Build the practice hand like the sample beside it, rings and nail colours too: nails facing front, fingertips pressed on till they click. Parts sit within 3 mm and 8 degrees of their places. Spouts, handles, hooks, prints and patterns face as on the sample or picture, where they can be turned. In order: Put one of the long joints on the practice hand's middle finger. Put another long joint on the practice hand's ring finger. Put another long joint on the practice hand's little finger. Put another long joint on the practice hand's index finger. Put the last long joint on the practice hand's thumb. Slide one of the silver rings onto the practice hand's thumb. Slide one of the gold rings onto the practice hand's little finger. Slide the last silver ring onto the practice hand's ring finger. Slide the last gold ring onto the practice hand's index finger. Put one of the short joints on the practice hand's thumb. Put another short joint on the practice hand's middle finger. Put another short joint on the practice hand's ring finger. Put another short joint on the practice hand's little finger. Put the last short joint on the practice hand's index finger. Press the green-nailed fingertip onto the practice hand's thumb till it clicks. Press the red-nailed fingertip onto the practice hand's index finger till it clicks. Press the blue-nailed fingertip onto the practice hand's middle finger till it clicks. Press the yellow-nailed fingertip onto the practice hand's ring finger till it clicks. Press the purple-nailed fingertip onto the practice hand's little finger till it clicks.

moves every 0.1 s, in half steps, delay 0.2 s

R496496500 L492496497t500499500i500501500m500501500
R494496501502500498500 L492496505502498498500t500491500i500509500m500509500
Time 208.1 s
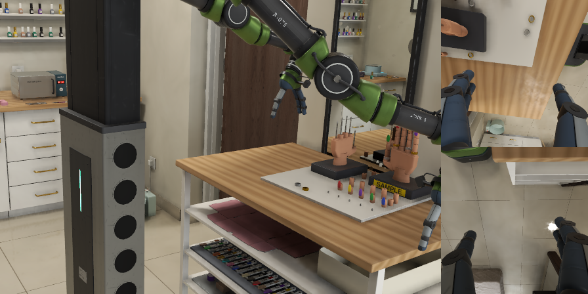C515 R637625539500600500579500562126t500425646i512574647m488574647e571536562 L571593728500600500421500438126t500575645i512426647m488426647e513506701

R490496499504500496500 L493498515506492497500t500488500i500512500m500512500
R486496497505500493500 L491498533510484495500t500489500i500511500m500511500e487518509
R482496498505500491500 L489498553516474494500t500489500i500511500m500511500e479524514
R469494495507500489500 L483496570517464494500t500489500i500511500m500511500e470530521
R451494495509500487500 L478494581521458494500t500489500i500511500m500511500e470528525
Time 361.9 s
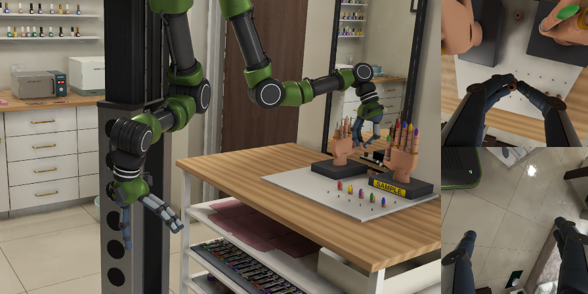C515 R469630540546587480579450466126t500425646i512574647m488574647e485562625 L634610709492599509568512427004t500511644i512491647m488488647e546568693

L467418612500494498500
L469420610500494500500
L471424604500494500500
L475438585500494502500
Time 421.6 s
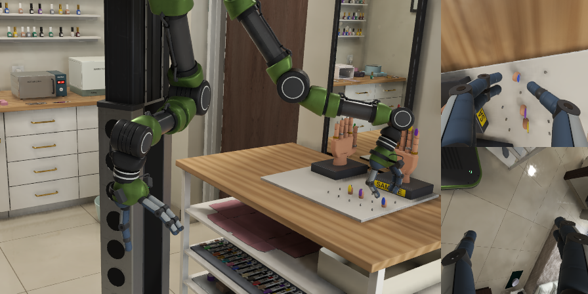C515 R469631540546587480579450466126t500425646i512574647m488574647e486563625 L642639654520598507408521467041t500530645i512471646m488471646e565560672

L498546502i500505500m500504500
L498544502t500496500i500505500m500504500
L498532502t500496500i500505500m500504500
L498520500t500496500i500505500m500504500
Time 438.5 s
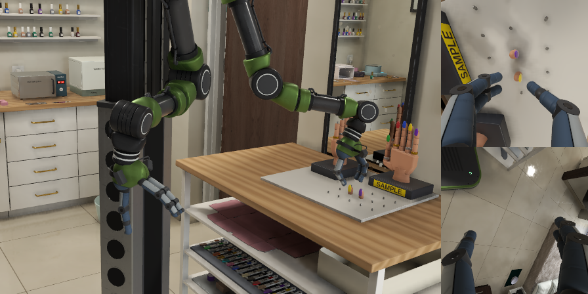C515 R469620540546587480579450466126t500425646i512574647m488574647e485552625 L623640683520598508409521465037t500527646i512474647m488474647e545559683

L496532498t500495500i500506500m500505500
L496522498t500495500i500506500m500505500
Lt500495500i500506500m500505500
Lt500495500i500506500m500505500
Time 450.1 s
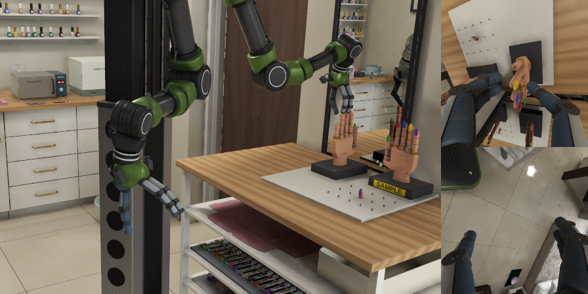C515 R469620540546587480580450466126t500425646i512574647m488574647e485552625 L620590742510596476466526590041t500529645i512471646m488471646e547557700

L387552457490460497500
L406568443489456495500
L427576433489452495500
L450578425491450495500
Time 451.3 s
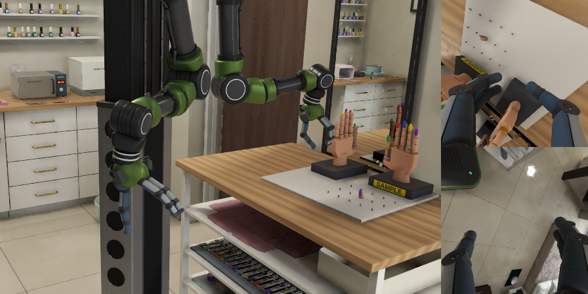C515 R469620540546587480579450466126t500425646i512574647m488574647e485552625 L603620707535592484417539539041t500529645i512471646m488471646e515565683

L563554393500448502500
L569550394500450504500
L574546398501450506500
L574544404499450510500
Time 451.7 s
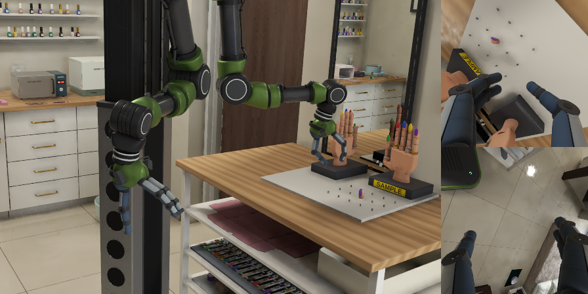C515 R469620540546587480579450466126t500425646i512574647m488574647e485552625 L612628692537592493409538518041t500529645i512471646m488471646e521565683

L573540412499450512500
L567536425498452516500
L556530438496456519500
L540524456496462521500
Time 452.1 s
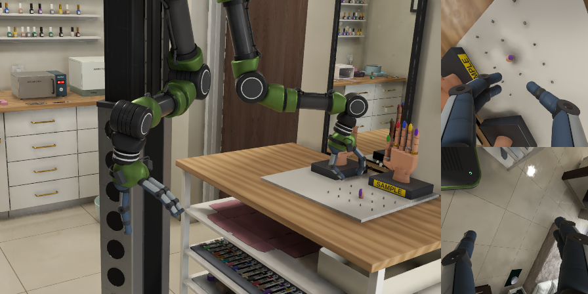C515 R469620540546587480579450466126t500425646i512574647m488574647e485552625 L623635678532595503406532493041t500529645i512471646m488471646e537562681

L523516473496472519500
L511508487497480512500
hold
hold
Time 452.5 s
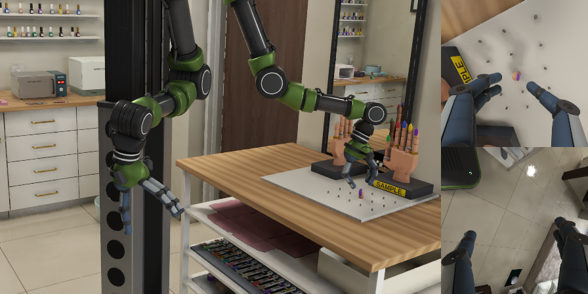C515 R469620540546587480579450466126t500425646i512574647m488574647e485552625 L629639673522597506406522475041t500529645i512471646m488471646e550557680

hold
hold
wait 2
L498500502
L498500502
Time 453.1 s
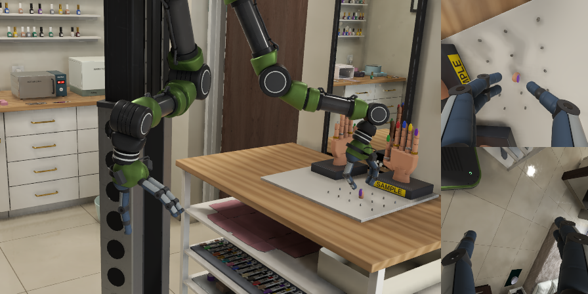C515 R469620540546587480579450466126t500425646i512574647m488574647e485552625 L629639673521598506406521473041t500529645i512471646m488471646e551557680

hold
hold
L500516500t500497500i500503500m500503500
L500532500500500502500t500496500i500504500m500504500
L500542500t500496500i500504500m500504500
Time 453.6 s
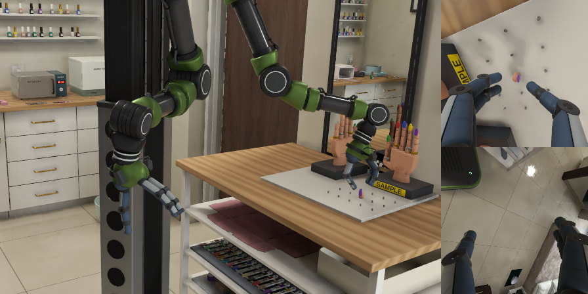C515 R469620540546587480579450466126t500425646i512574647m488574647e485552625 L629640673521598506406521473040t500528645i512472646m488472646e551557680

L498540500t500496500i500504500m500504500
L498530500t500496500i500504500m500504500
L496522500t500496500i500504500m500504500
Lt500496500i500504500m500504500
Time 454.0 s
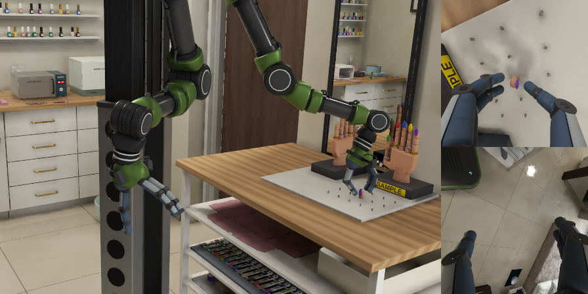C515 R469620540546587480579450466126t500425646i512574647m488574647e485552625 L629646673519598506406520473030t500523645i512477646m488477646e555555679

Lt500496500i500504500m500504500
Lt500496500i500504500m500504500
Lt500496500i500504500m500504500
Lt500496500i500504500m500504500
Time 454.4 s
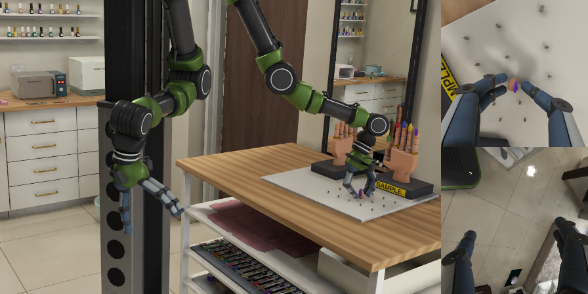C515 R469620540546587480579450466126t500425646i512574647m488574647e485552625 L629648673520598506406521473019t500518645i512482646m488482646e556555679

Lt500496500i500504500m500504500
Lt500496500i500504500m500504500
L498496500t500496500i500504500m500504500
L498490500t500501500i500504500m500499500
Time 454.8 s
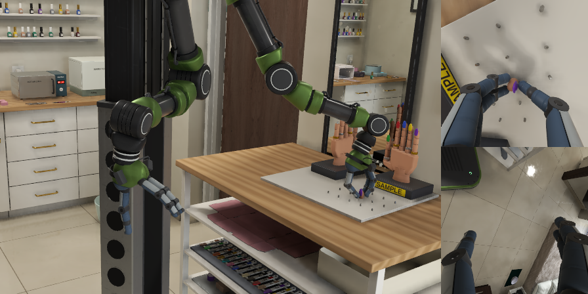C515 R469620540546587480579450466126t500425646i512574647m488574647e485552625 L629648673520598506406521473012t500514645i512486646m488485646e556555679

L498480500i500504500
L498472500500508496500t500499500i500499500m500501500
L496466502499516494500t500493498i500502499m500505499
L489462507501528490500t500490496i500504498m500507498
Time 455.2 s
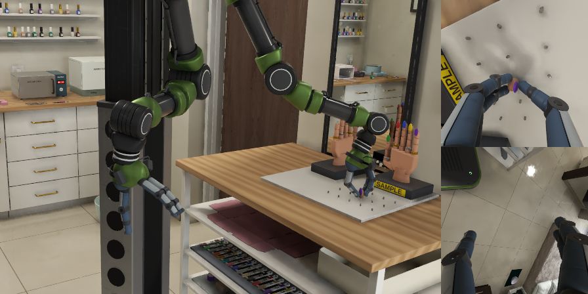C515 R469620540546587480579450466126t500425646i512574647m488574647e485552625 L629646673520598506406521474011t500515646i512488647m488485646e554555680

L481456514503536486500t500493497m500506498
L474452521502542484500t500493497i500506498m500507498
L467450530502546484500t500492497i500507498m500508497
L460450540501548486500t500491497m500509497
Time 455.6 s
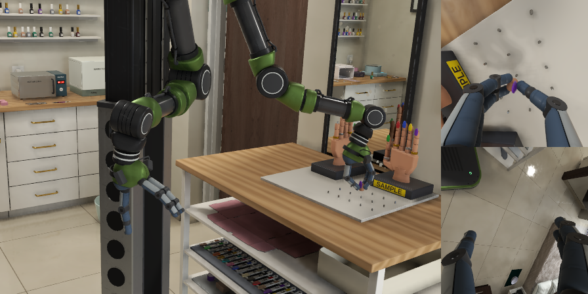C515 R469620540546587480579450466126t500425646i512574647m488574647e485552625 L628639675527596502404527490008t500512645i512488646m488486647e546559680

L455450549499550486500t500490496i500507497m500510496
L452450559499550488500t500488495i500508496m500511496
L448448566499550490500i500509496
L447446574499550492500i500508497
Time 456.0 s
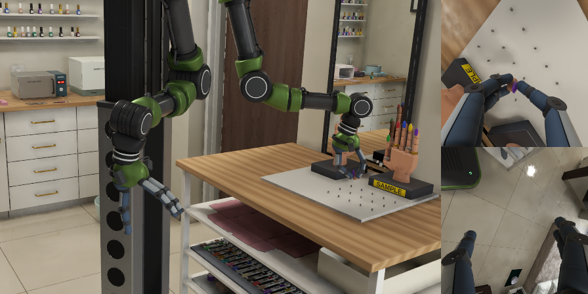C515 R469620540546587480579450466126t500425646i512574647m488574647e485552625 L621632681534594493407535515007t500512645i512489646m488487646e533563682

L450444580499550494500
L453442587500552496500
L457440593500552498500
L464438598500552500500
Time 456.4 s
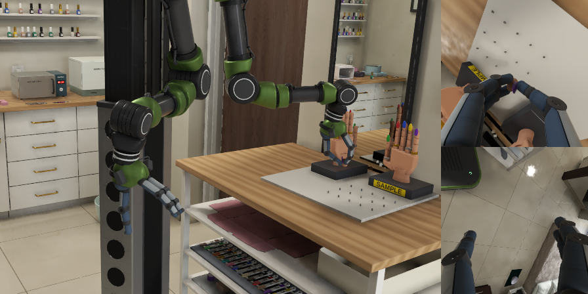C515 R469620540546587480579450466126t500425646i512574647m488574647e485552625 L614623693535592483416539539006t500512645i512489646m488487646e524564684

L470434602502552502500
L483432604504550504500
L493428605507550505500
L507426606507550505500
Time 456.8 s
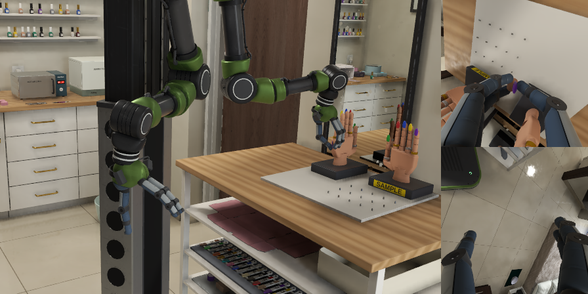C515 R469620540546587480579450466126t500425646i512574647m488574647e485552625 L609613709529592474431538561006t500512645i512489646m488487646e524564685

L517424605509550507500
L531424601511550507500
L542424594513550509500
L549430581517548508500
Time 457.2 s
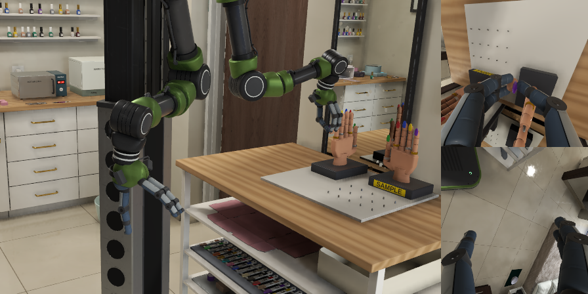C515 R469620540546587480579450466126t500425646i512574647m488574647e485552625 L611602725518594472448534579006t500512645i512489646m488487646e533562692

L551438567519544506500
L539456544517536504500
L525470526512526503500
L511484509508516503500
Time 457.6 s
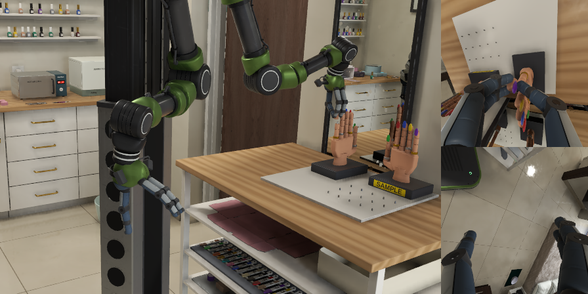C515 R469620540546587480580450466126t500425646i512574647m488574647e485552625 L619592738507597477470524592006t500512645i512489646m488487646e545558698

hold
L500496500
hold
hold
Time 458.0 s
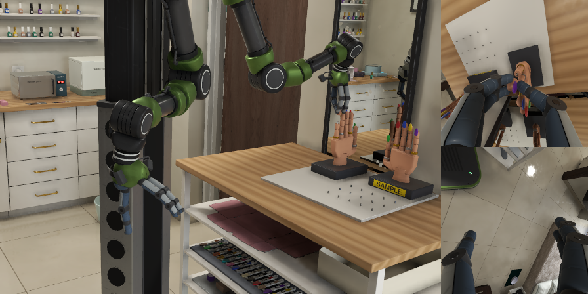C515 R469620540546587480579450466126t500425646i512574647m488574647e485552625 L620590739505598479474521594006t500512645i512489646m488487646e547557698

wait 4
L494496497
hold
hold
hold
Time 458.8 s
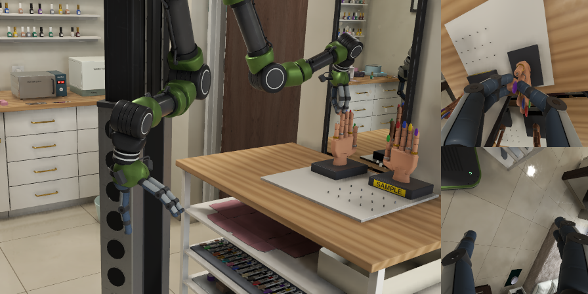C515 R469620540546587480579450466126t500425646i512574647m488574647e485552625 L620590739505598480474521594006t500512645i512489646m488487646e547557698

hold
L496508500500498498500
L496516500502496498500
L494526501502494498500
L494528499
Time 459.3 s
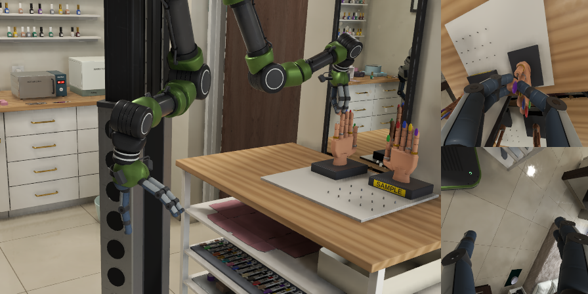C515 R469620540546587480579450466126t500425646i512574647m488574647e485552625 L620591739505598480474521594006t500512645i512489646m488487646e546557698

L494526499500496498500
L496520498t500489495m500511495
L496514498
L498512498
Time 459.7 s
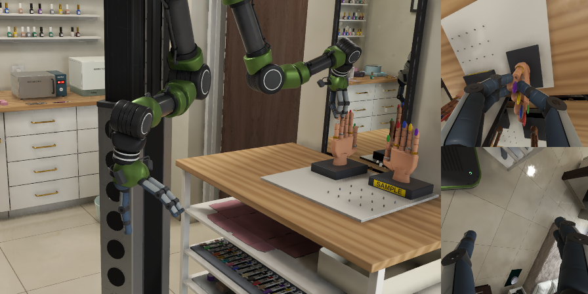C515 R469620540546587480579450466126t500425646i512574647m488574647e485552625 L619596739507598480472521594006t500512645i512489646m488487646e545558697

hold
hold
hold
L498504500t500487494i500510496m500513495
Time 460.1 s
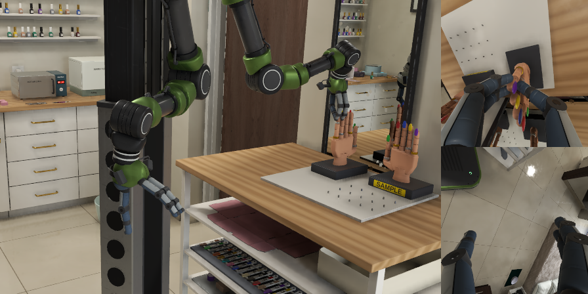C515 R469620540546587480579450466126t500425646i512574647m488574647e485552625 L619597739507598480472521594006t500511644i512489646m488487646e544558697

L498506500498500500500t500485493i500512495m500515494
L498512500496500498500
L498516500t500485493
L498520500494500497500
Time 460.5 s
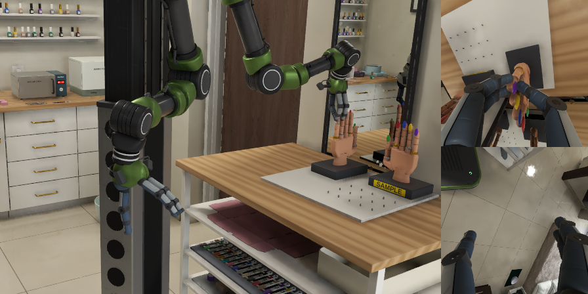C515 R469620540546587480579450466126t500425646i512574647m488574647e485552625 L619598739507598479472522593005t500511644i512490645m488487646e545558697

L498524500492500497500
L500528500490500497500
L500528500492500499500
L500528500494500499500
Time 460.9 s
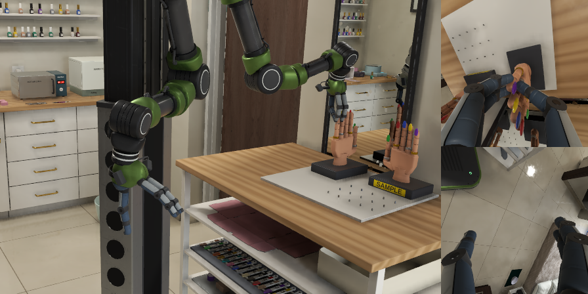C515 R469620540546586480579450466126t500425646i512574647m488574647e485552625 L619600739509596475472527592004t500510643i512489645m488488646e544558698

L500530500t500485493m500513495
hold
L500524498500500502500
L502518496
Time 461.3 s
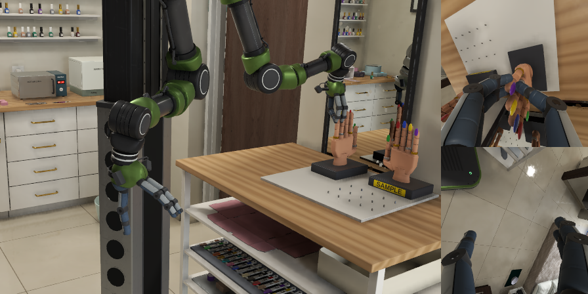C515 R468620540546586480579450466126t500425646i512574647m488574647e485552625 L619600739510596473473529592004t500508642i512488645m488487645e544558699

L502510496
L502502496
L500498498
L500496498
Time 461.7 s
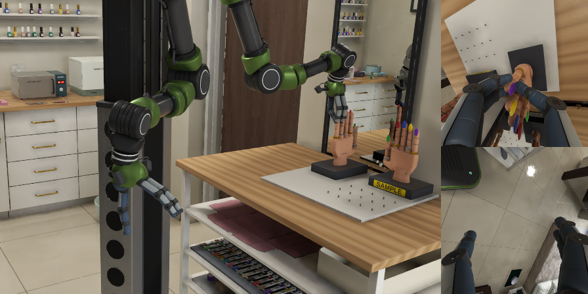C515 R469620540546586480579450466126t500425646i512574647m488574647e485552625 L619600739510596473472528592003t500508642i512489645m488487645e544558699

hold
L500498498
hold
hold
hold
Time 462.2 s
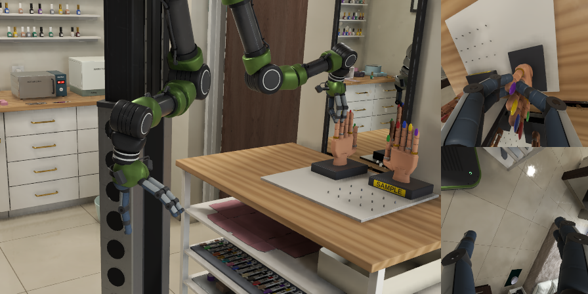C515 R469620540546587480579450466126t500425646i512574647m488574647e485552625 L619600739509596473472528592005t500510644i512489646m488487646e544558698

L500496500
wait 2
Lt500492497i500506498m500506498
Lt500499500i500501500m500500501
Lt500501500i500499500m500499500
Lt500502500i500497500m500497500
Lt500503499i500496499m500496499
Lt500509500i500491500m500491500
Lt500519501i500479500m500480500
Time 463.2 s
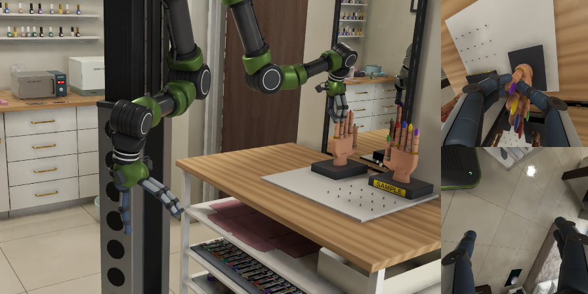C515 R469620540546587480579450466126t500425646i512574647m488574647e485552625 L619600739509596473472528592009t500512644i512487645m488485646e544558698

L498496498t500524502i500470500m500474500
Li500480500m500484500
Li500492500m500493500
Lt500504500i500501501
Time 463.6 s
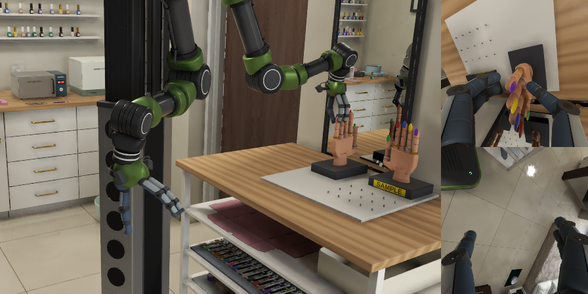C515 R469620540546587480580450466126t500425646i512574647m488574647e485552625 L619600739509596473472528592058t500536645i512460646m488462646e544558698

hold
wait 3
L498496498
L498486498
L496472498
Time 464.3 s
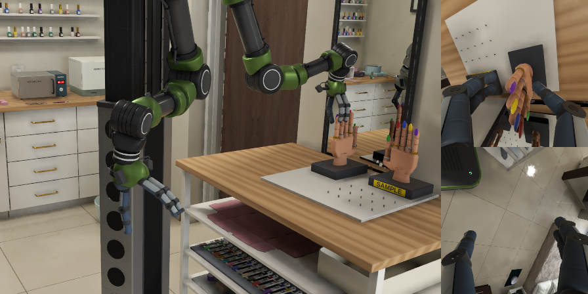C515 R469620540546587480579450466126t500425646i512574647m488574647e485552625 L619600739509596473472528592060t500539645i512462647m488461646e544558698

L487458495
L471452491502500500500
L451458471
L434472443
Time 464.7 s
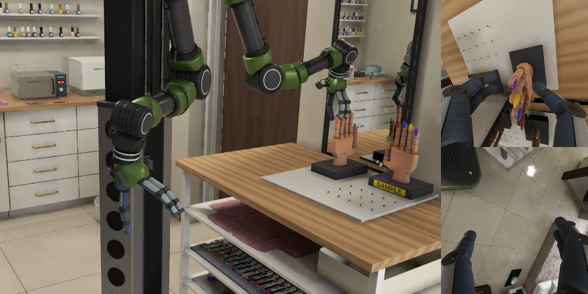C515 R469620540546587480580450466126t500425646i512574647m488574647e485552625 L618595739509596474472528592060t500539645i512462647m488461646e544558698

L429486415
L435496396
L449502401
L465504417
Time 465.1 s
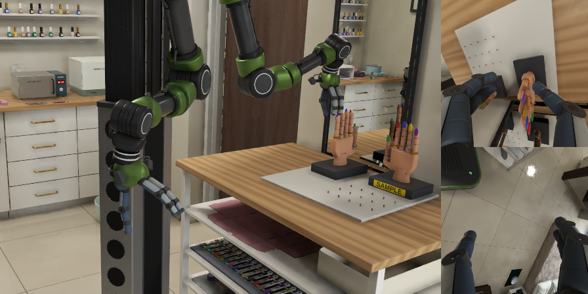C515 R469620540546587480579450466126t500425646i512574647m488574647e485552625 L609592728509596475472527592060t500539645i512462647m488461646e534562692

L478504444
hold
hold
L496498496
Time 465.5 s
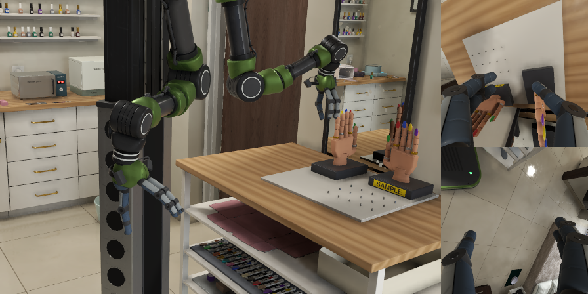C515 R469620540546587480579450466126t500425646i512574647m488574647e485552625 L604592717509596475472527592060t500539645i512462647m488461646e528564688

L496498498498500500500
hold
hold
hold
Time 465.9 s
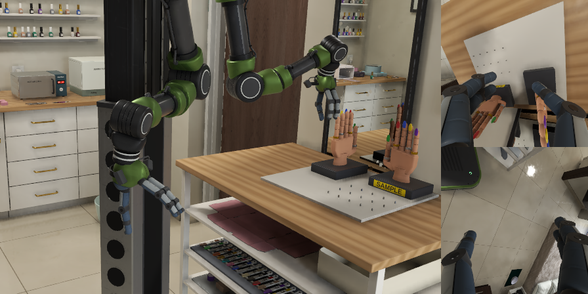C515 R469620540546587480579450466126t500425646i512574647m488574647e485552625 L604592717509596474472528592060t500539645i512462647m488461646e528564687

hold
hold
hold
hold
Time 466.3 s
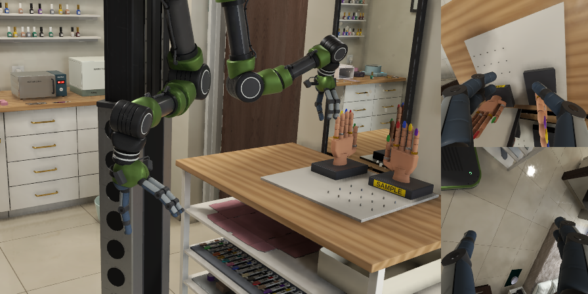C515 R469620540546587480579450466126t500425646i512574647m488574647e485552625 L604592717509596474472528592060t500539645i512462647m488461646e528564688

hold
hold
hold
hold
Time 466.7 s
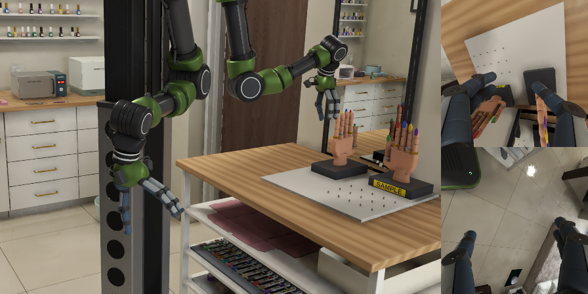C515 R469620540546587480579450466126t500425646i512574647m488574647e485552625 L604592717509596474472528592060t500539645i512462647m488461646e528564688

done
